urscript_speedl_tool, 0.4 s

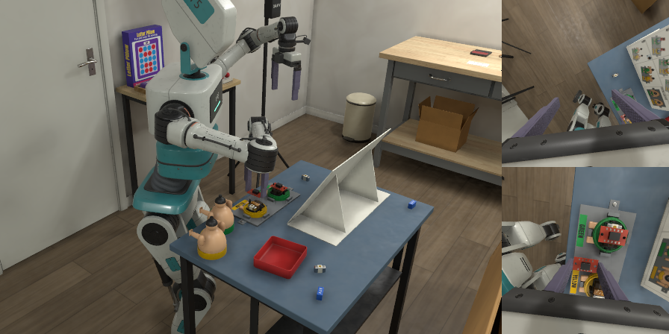R 38 934 1563, 0 100 -1, 79 0 -61, 58. L 147 663 1882, 0 100 0, 53 0 -85, 128. Base. Camera 979, 1 47 88, 100 -2 0

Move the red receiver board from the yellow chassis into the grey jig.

speedl(in_tool([0.008, -0.007, 0.051, 0.00, 0.00, 0.00]), a=5) # right
rq_move(148) # right
speedl(in_tool([0.000, 0.000, 0.000, 0.00, 0.00, 0.00]), a=5) # left
rq_move(0) # left
set_base([0.000, 0.000, 0.000])
